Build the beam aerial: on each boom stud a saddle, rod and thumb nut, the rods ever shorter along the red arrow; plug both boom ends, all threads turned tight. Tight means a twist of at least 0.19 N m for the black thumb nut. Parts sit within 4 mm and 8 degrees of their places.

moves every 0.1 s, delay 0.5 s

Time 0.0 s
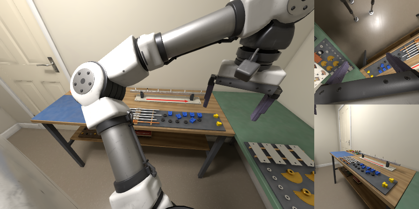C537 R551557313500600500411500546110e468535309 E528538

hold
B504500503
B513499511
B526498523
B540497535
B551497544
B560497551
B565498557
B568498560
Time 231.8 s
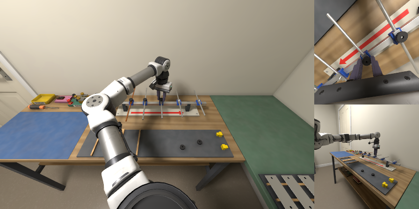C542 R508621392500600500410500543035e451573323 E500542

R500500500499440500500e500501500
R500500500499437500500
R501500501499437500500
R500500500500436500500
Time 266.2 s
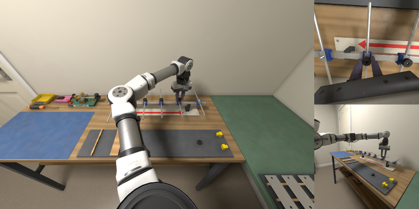C542 R537621392500600500400500493024e470571332 E500542

R500500500500496499500
R500499500500475500500
R500499500500453501500
R500499500499440500500
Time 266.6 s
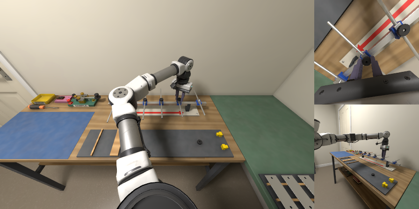C542 R537621392500600500417500556033e470572332 E500542

R500500500499437500500
R500500500499436500500
R501500500500437500500e500499500
R500500500500437500500
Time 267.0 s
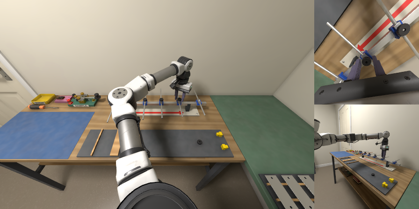C542 R537621392500600500411500545033e469572332 E500542

R500500500499437500500
R500499500499436500500
R500500500499437500500
R500500500499437500500
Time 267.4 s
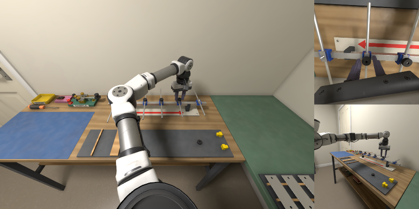C542 R537621392500600500412500453033e469570332 E500542

R500500500499437500500
R500500500500436500500
R500500500500436500500
R500500500499437500500
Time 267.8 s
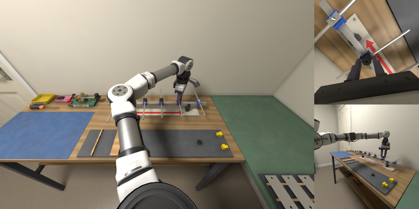C542 R537621392500600500481500402033e470568331 E500542

R500500500499437500500
R500500500499437500500e500496499
R500500500499437500500
R500500500499437500500
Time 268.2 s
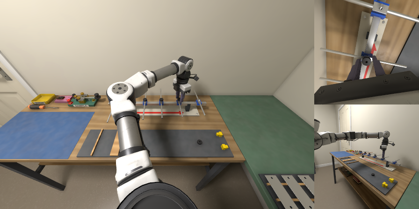C542 R537621392500600500554500416033e470567331 E500542

R500500500499437501500
R500500500499437501500
R501500500500436500500
R500500500500436500500
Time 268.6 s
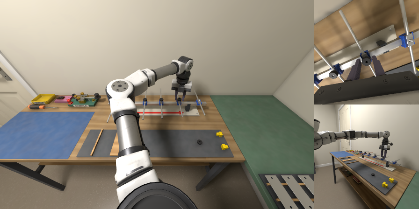C542 R537621392500600500600500500033e470564331 E500542

R500499500499441500483
R500500500499461500500
hold
hold
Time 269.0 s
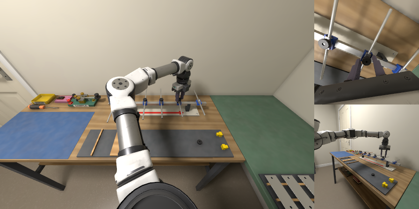C542 R537621392500600500572500569033e471561330 E500542

hold
hold
hold
hold
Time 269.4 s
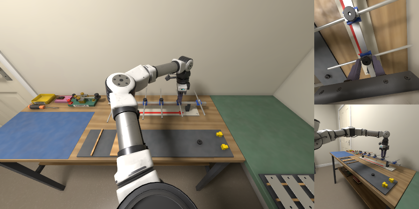C542 R537621392500600500504500600029e471557329 E500542

R500500500500524500500
R500500500501549500500
R500500500501562500500
R500500500501563500500
R500500500501563499500
R500500500501563499500
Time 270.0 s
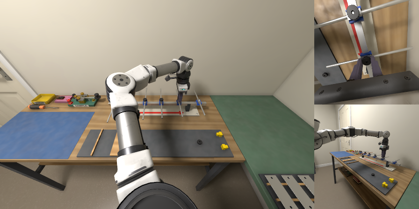C542 R537621392500600500512500599024e471558329 E500542

R500500501501563499500
R500500501501564499500
R500500501501564499500
R500500501501563498500
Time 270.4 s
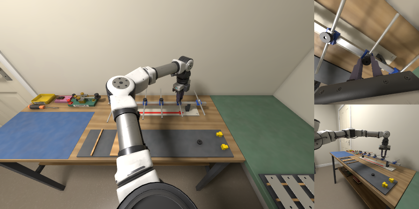C542 R537621392500600499577501564024e471561330 E500542

R500500501501563498500
R500500501501563498500
R501500500501564499500
R501500500501564499500
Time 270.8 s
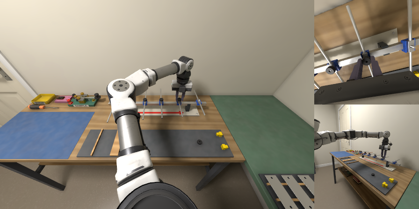C542 R536621392499600499595501470024e471564331 E500542

R501500500500563499500
R500500500501563499500
R500500500501563499500
R500500500501564499500
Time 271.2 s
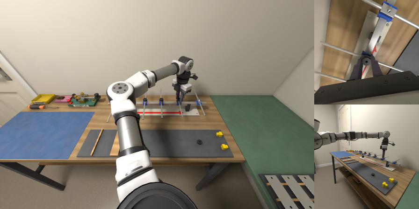C542 R536621392499600500548500412024e470566331 E500542

R500500500501564499500
R500500500501563499500
R500500500501563499500
R500500500501563499500
